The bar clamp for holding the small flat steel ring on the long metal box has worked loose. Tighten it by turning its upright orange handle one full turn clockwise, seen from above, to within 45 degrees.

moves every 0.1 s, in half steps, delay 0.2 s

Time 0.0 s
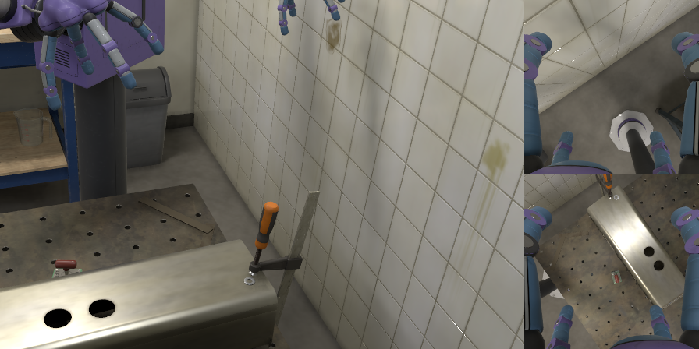C533 R440648543543590492424531442195t500390679i609500679m500609679r391500679 L554684746543590492549470418195t500610679i610500679m500390679r390500679

hold
Ri503500499r497500499
Ri513500494r487500494
Ri523500489r477500489
Ri526500486r474500486
Ri522500486r478500486
Ri516500488r484500488
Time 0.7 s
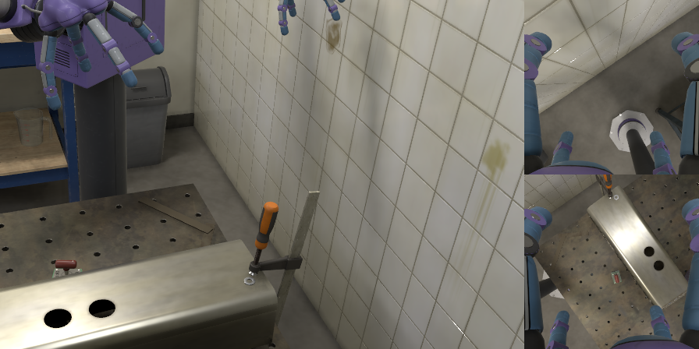C533 R440648543543590492424530442195t500390679i630500670m500609679r370500670 L554684746543590492549470418195t500610679i610500679m500390679r390500679

hold
hold
R508502498502500498500t500501500m500499500
R545518490515502484500t500512500m500488500
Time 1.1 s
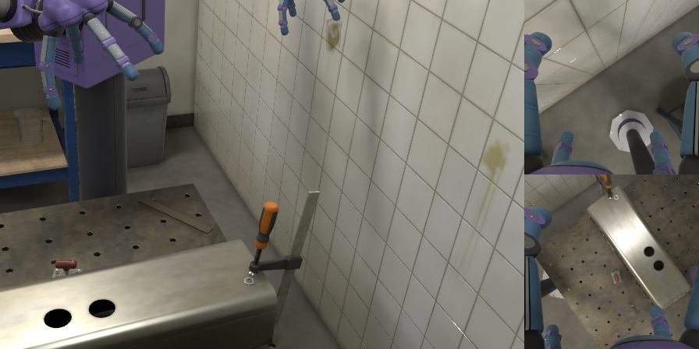C533 R440648543543590492424531442195t500390679i646500658m500609679r354500658 L554684746543590492549470418195t500610679i610500679m500390679r390500679

R587536479528506471500
R614550471539508463500t500511500m500489500
R625554472541510456500t500507499m500490499
R618554478539514454500t500505500m500489500
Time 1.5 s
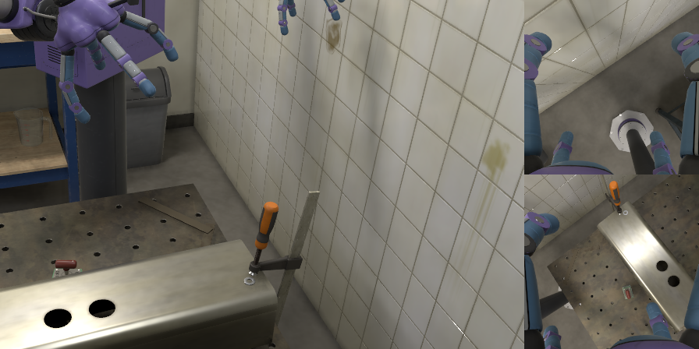C533 R460655539560579509431557455174t500403679i646500658m500596679r354500658 L554684746543590493549470418195t500610679i610500679m500390679r390500679

R606554481538516457500t500505500m500489500
R593552486534518460500t500506500m500488500
R577552489531520462500t500508500m500489500
R568550493529522465500t500508500m500489500
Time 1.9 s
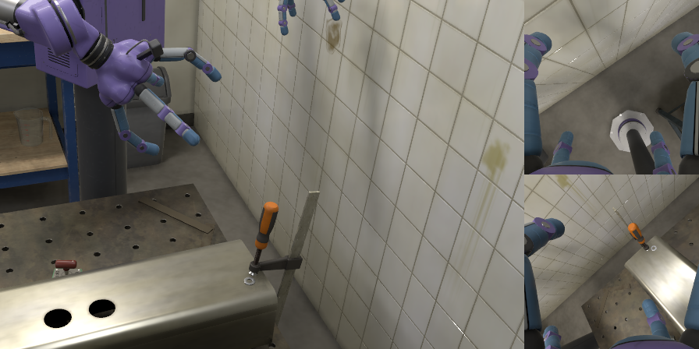C533 R480664537580558519446581478156t500409679i646500658m500584679r354500658 L554684746543590493549470418195t500610679i610500679m500390679r390500679

R557546498528522467500t500508500m500488500
R546544502526524472500t500508500m500488500
R536542504527524474500t500508500m500488500
R530542506525524476500t500508500m500488500
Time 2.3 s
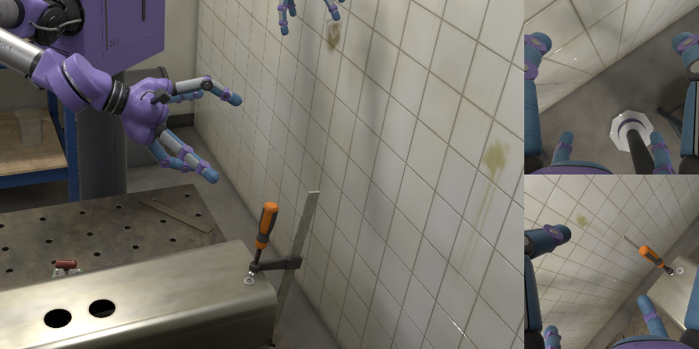C533 R493674536593535515464593504131t500420679i646500658m500570679r354500658 L554684746543590492549470418195t500610679i610500679m500390679r390500679

R522544507526526480500t500508500m500488500
R512542510526528480500t500510500m500488500
R509542512529530481500t500512500m500488500
R507544513531532485500t500512500m500487500
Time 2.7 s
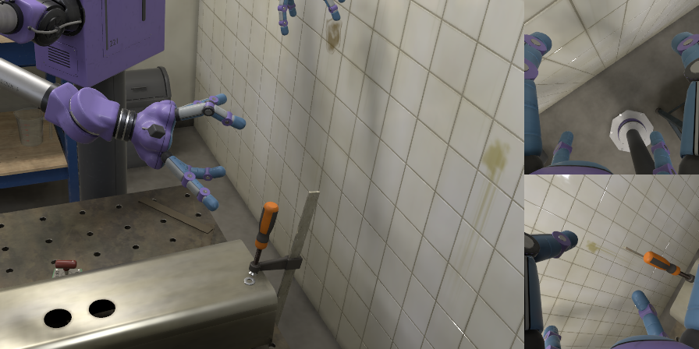C533 R498682537598518502482594527107t500430679i646500658m500557679r354500658 L554684746543590492549470418195t500610679i610500679m500390679r390500679

R507546513532534489500t500512500m500489500
R503540514533534491500t500512500m500494500
R501532512536534494500t500512500m500496500
R500520508539534500500t500512500
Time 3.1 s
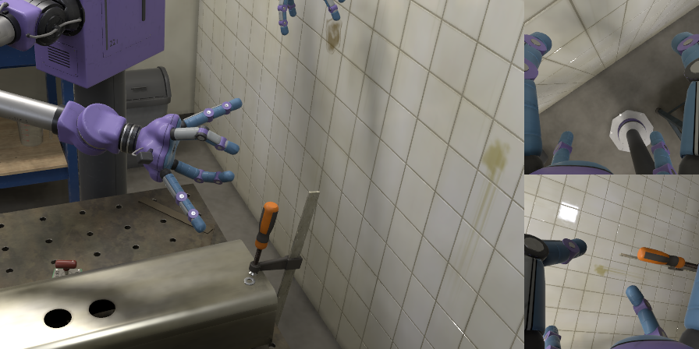C533 R499691538597511481500586551079t500445679i646500658m500544679r354500658 L554684746543590492549470418195t500610679i610500679m500390679r390500679

R497514507540530505500t500505498i499500500m500490497r501500500
R498508502539522512500t500505500i500500499m500499500r500500499
R499500496540518516500t500507497i498500502m500489496r502500502
R500496492541512518500t500503501i502500499m500504501r498500499
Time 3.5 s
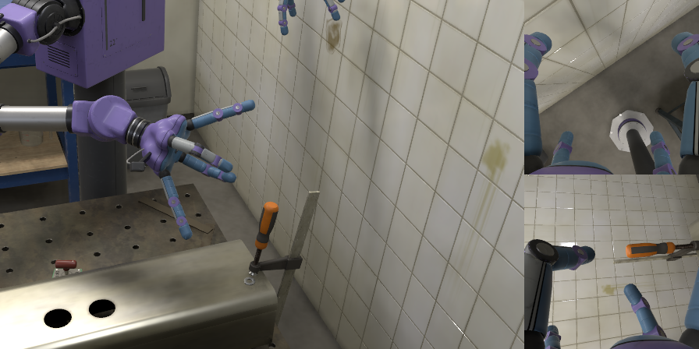C533 R498695539591522465512567573063t500455678i644500658m500538678r356500658 L554684746543590492549470418195t500610679i610500679m500390679r390500679

R501492485543506519500
R500490480546502521500
R501488475548498522500
R500486471546494525500
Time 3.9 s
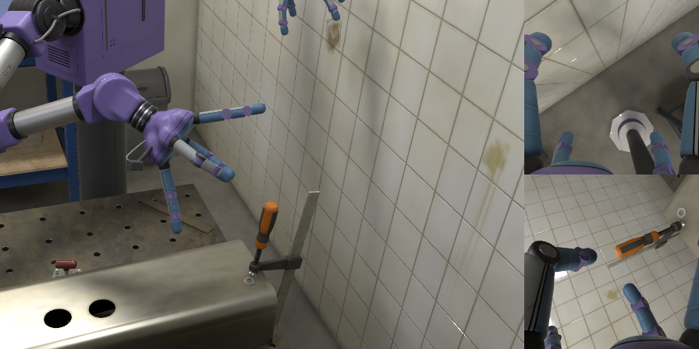C533 R498694536584548474507538592063t500458679i646500658m500541679r354500658 L554684746543590493549470418195t500610679i610500679m500390679r390500679

R500486471546490523500
R498488474542490522500
R498494482525494513500
R498500492508498507500
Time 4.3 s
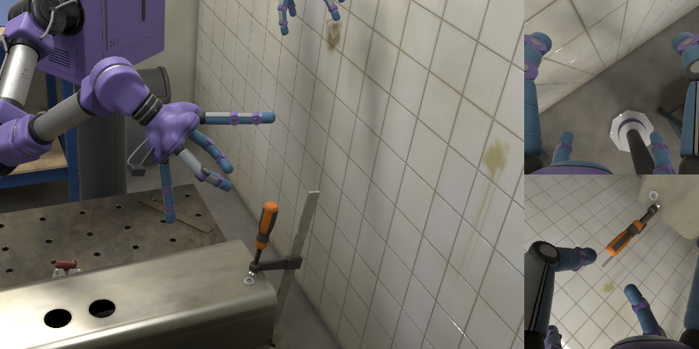C533 R498691532576565498496508600064t500458679i645500658m500541679r355500658 L554684746543590493549470418195t500610679i610500679m500390679r390500679

R497502495
R499500496
R503502495500500500500
R512512491500494500500
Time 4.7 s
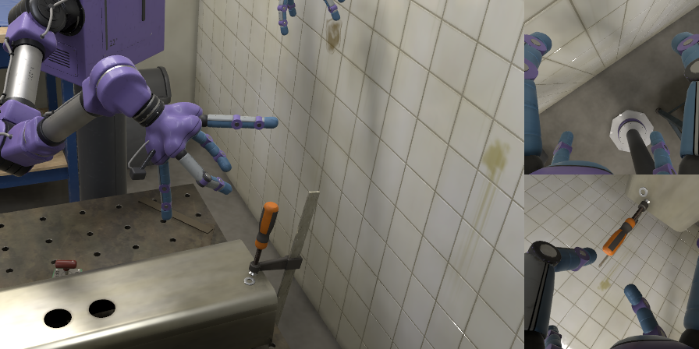C533 R498692531575566499496506600064t500458679i645500658m500541679r355500658 L554684746543590492549470418195t500610679i610500679m500390679r390500679

R528524486502486502500
R543536482503480503500
R553544482503474503500
R557546489503472503500
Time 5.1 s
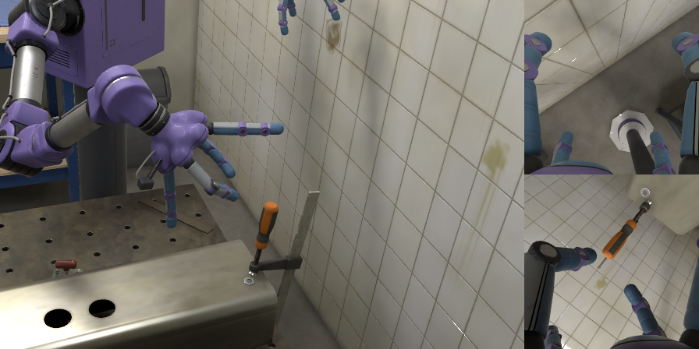C533 R505697529574567509484504599064t500458679i645500658m500541679r355500658 L554684746543590493549470418195t500610679i610500679m500390679r390500679

R556546496503474503500
R549542499503478503500
R542540503502480502500
R534534507502484502500
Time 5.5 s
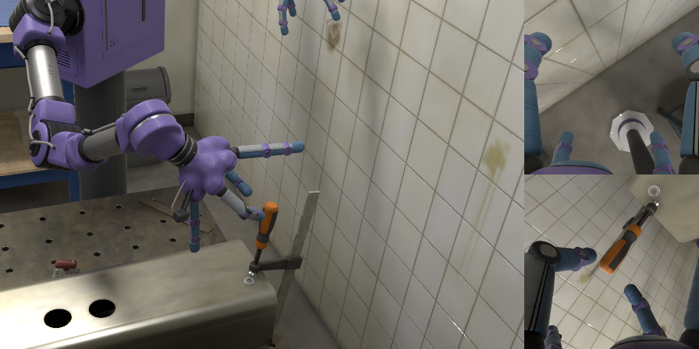C533 R515706528570568524466501594064t500458679i645500658m500541679r355500658 L554684746543590493549470418195t500610679i610500679m500390679r390500679

R528526508500486502500t500505500m500496500
R520518506500490502500
R513512505500494500500t500505500m500495500
Rt500504500m500495500
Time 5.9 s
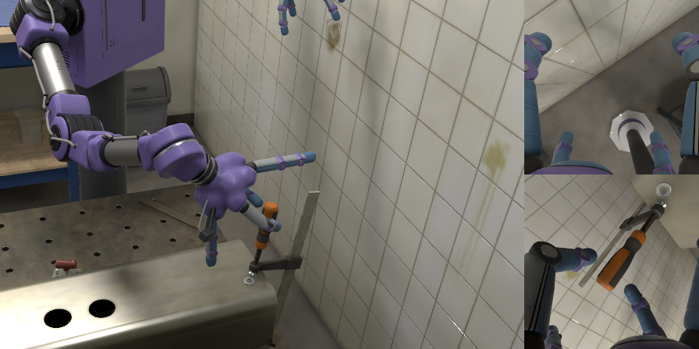C533 R521712530566568533456499590058t500462679i645500658m500539679r355500658 L554684746543590493549470418195t500610679i610500679m500390679r390500679

Rt500502499m500497499
R500502500t500509496i498500502m500487495r502500502
Rt500503499i500500499m500496499r500500499
R500500500t500508497i497500502m500489496r503500502
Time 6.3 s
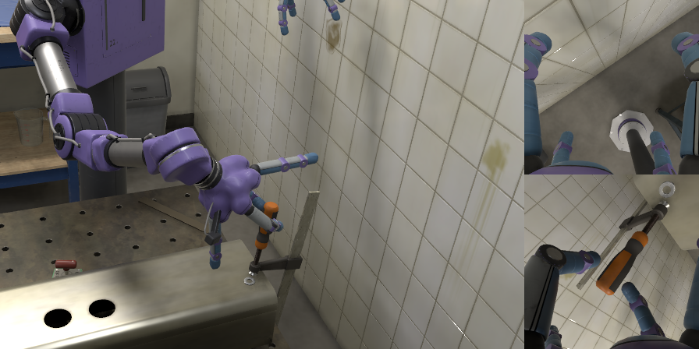C533 R521713530565568533455500589047t500467678i645500658m500533677r355500658 L554684746543590492549470418195t500610679i610500679m500390679r390500679

Rt500495503i502500498m500506503r498500498
R500498500t500502499i503500498m500495498r497500498
R500498502t500505502i506500494m500506503r494500494
R501496504t500510501
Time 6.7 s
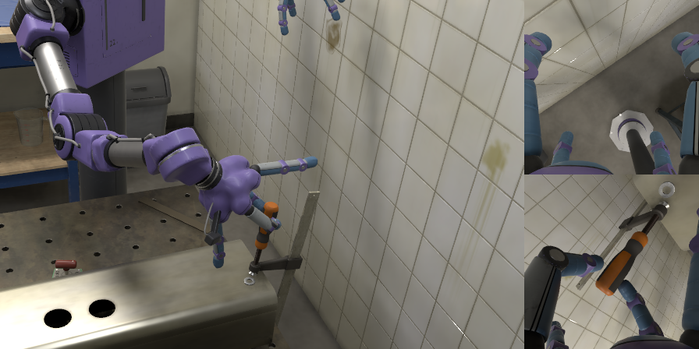C533 R521713531565568533455500589041t500469678i641500662m500530677r359500662 L554684746543590492549470418195t500610679i610500679m500390679r390500679

Rt500508502i503500497
R500500502500506500500t500503498i501500500m500492498r499500500
R498502502498520500500t500511492i497500503m500476489r503500503
R497502505496534499500t500519486i492500506m500464480r507500506
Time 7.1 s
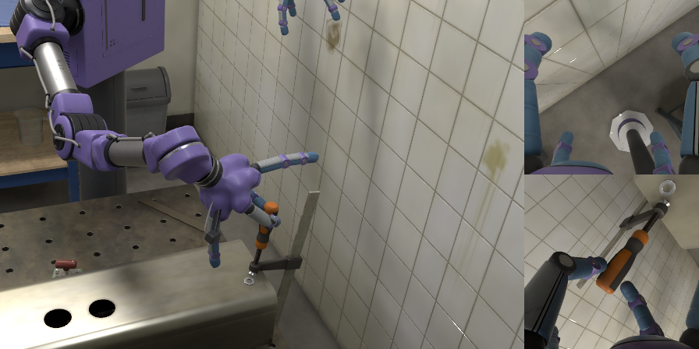C533 R522712531567568531458500591031t500478678i646500657m500529678r354500657 L554684746543590492549470418195t500610679i610500679m500390679r390500679

R496500509493544497500t500520487i492500506m500467480r508500506
R496500511493552495500t500521487i492500506m500470482r508500506
R498500511493556495500i492500506m500471482r508500506
R498500511493558495500i492500505r508500505
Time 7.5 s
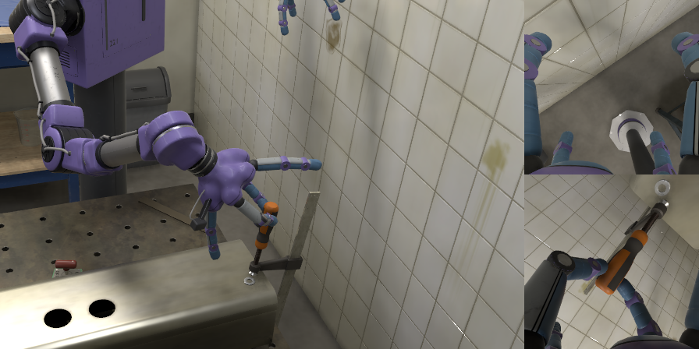C533 R521712532573568507487504599024t500479676i638500664m500523675r362500664 L554684746543590492549469418195t500610679i610500679m500390679r390500679

R500500510493558495500i492500505r508500505
R502500510491558496500i492500505r508500505
R504502507491558496500i492500505m499471482r508500505
R504502507491558496500i492500505r508500505
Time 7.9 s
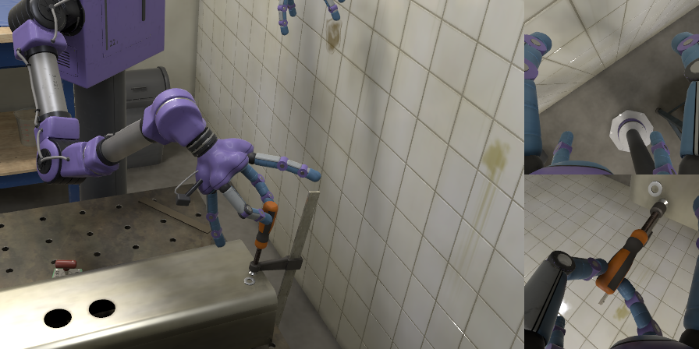C533 R521712532570565471530510595024t500479676i628500670m501523676r372500670 L554684746543590492549470418195t500610679i610500679m500390679r390500679

R506500507491558498500i491500504r509500504
R506500507491558498500i492500504r508500504
R506500507491560498500
R507500505491560498500
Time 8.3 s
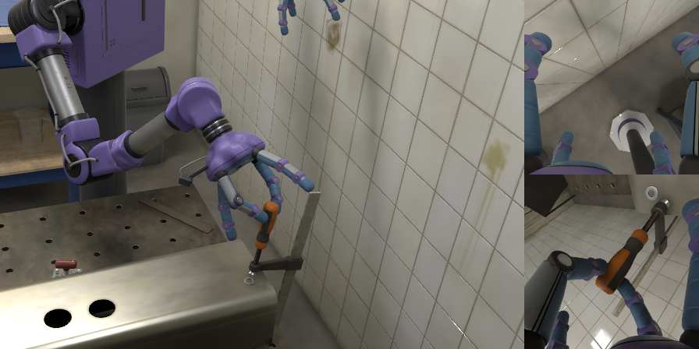C533 R521712533551560438571513570024t500479676i617500676m501523676r383500676 L554684746543590493549470418195t500610679i610500679m500390679r390500679

R507502505491560498500
R508502507492554500500
R508500507492544500500
R507500503494532501500t500513492m499482490
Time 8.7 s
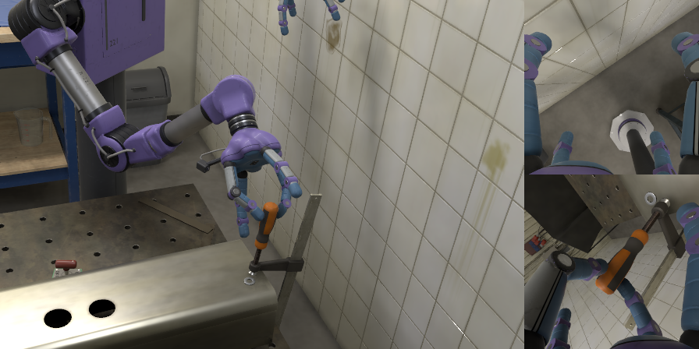C533 R522712533525556421591513539024t500479676i615500677m501523676r384500677 L554684746543590493549470418195t500610679i610500679m500390679r390500679

R504500501496516501500t500502499m500497499
R500500502500498502500t500498500m500502500
R496500501503478503500t500497500m500504500
R495500497505460503500t500497500m500504500
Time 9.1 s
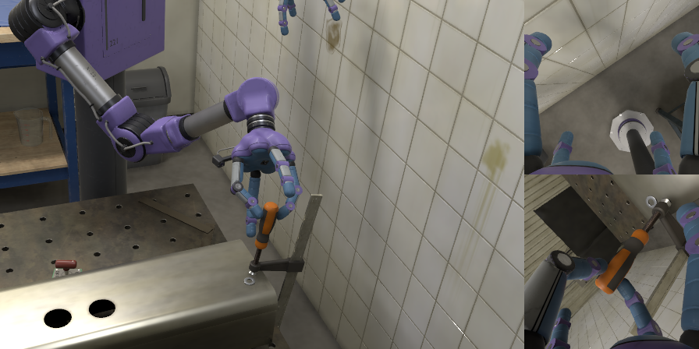C533 R522712533515554417596514526027t500477677i615500677m500524676r384500677 L554684746543590492549470418195t500610679i610500679m500390679r390500679

R493500495507450503500
R493498495509444502500t500496500i506500497r494500497
R495500495509440504500t500495501i517500491m500503501r483500491
R497500495509440504500t500494502i520500488m500503502r483500491
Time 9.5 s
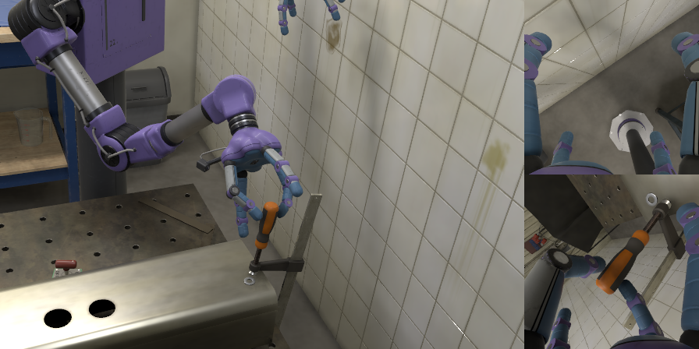C533 R521712533543558431578514561035t500473677i618500676m501528676r382500676 L554684746543590492549469418195t500610679i610500679m500390679r390500679

R496500493509440504500i516500490m500504502r484500490
R494498493511438504500t500497501i515500489r486500489
R494498493511438504500i511500492r488500490
R496498491511436504500i508500493r491500493
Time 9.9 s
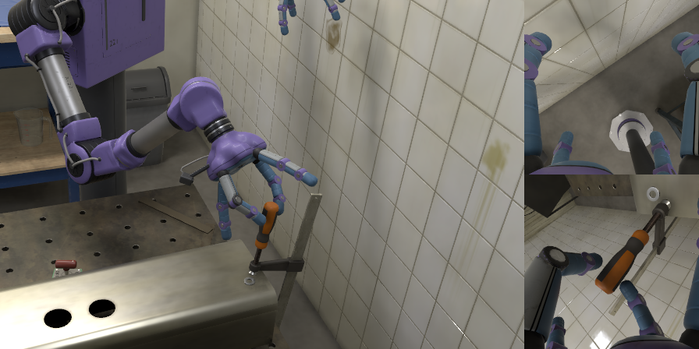C533 R522712533563563454549513586044t500468679i637500665m501531678r364500665 L554684746543590492549469419195t500610679i610500679m500390679r390500679

R498500490511434504500i504500497r495500496
R497498488513432503500i502500498
R497498488513434501500
R498498490511436502500
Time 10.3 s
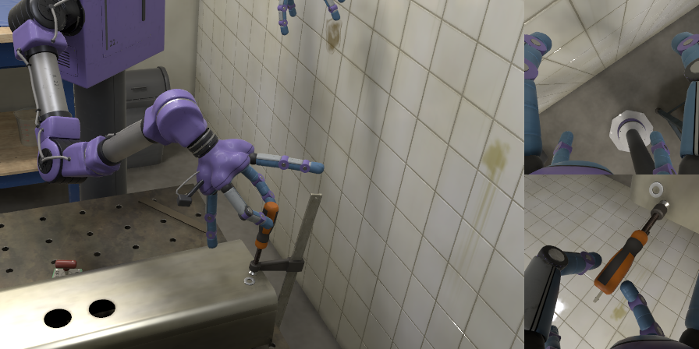C533 R522713532573567492505507600045t500467679i646500658m501532678r355500658 L554684746543590492549469418195t500610679i610500679m500390679r390500679

R500498492509440502500
R503498493507448503500
R503498495507464503500
R502498498502482502500
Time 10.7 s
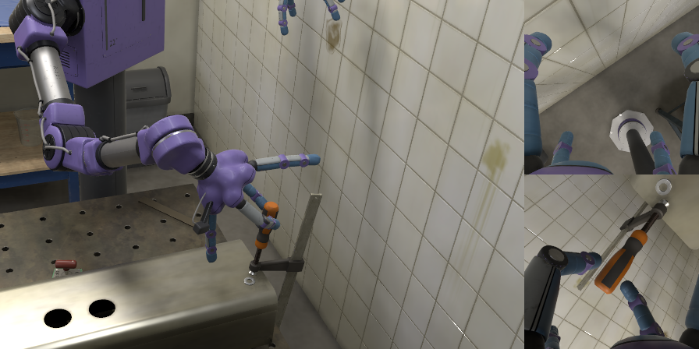C533 R521712532568568528461501592045t500467679i646500658m501532678r355500658 L554684746543590492549470418195t500610679i610500679m500390679r390500679

R500500500500496502500
hold
R500500500
Rt500510500m499491500
